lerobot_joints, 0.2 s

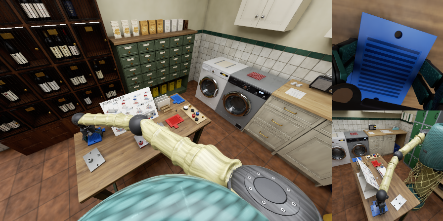R joints 69 -16 93 39 70 79 -128, 821 327 7, 0 0 -100, -7 100 0, 99. Torso joints 825. Base. Camera 126 -31 816, 66 -27 -70, -38 -92 0
{"j1.pos": 68.8, "j2.pos": -16.0, "j3.pos": 92.9, "j4.pos": 38.6, "j5.pos": 70.2, "j6.pos": 79.4, "j7.pos": -128.0, "grip.pos": 89, "t1.pos": 824.9, "forward.pos": 0.0, "left.pos": 0.0, "turn_left.pos": 0.0}

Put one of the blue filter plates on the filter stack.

{"j1.pos": 69.6, "j2.pos": -15.4, "j3.pos": 93.1, "j4.pos": 40.3, "j5.pos": 70.5, "j6.pos": 80.3, "j7.pos": -127.2, "grip.pos": 82, "t1.pos": 825.0, "forward.pos": 0.1, "left.pos": 0.0, "turn_left.pos": 0.0}
